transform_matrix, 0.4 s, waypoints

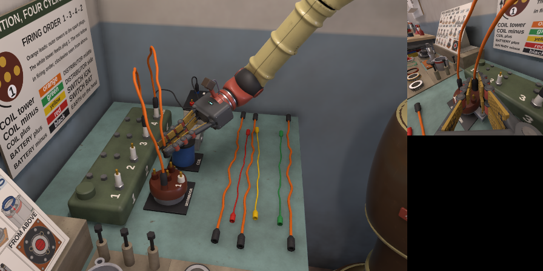R 566 -469 934, 93 -4 -36, -4 -100 0, 15. Base. Camera 969 184 1471, -51 -65 -55, -78 62 0
matrix: 0.358 -0.042 0.933 0.566 -0.014 -0.999 -0.040 -0.469 0.934 0.001 -0.358 0.934; gripper: 0.015
base: 0.000 0.000 0.000

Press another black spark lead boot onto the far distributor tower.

matrix: 0.232 -0.024 0.972 0.602 -0.006 -1.000 -0.023 -0.466 0.973 0.000 -0.232 0.926; gripper: 0.010
